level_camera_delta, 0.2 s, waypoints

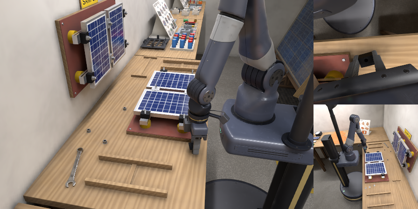R 138 587 680, 0 100 0, 3 0 -100, 35. Base. Camera 604, 0 52 86, 100 -1 0

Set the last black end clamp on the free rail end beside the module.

R501481501500500501493 B500500500
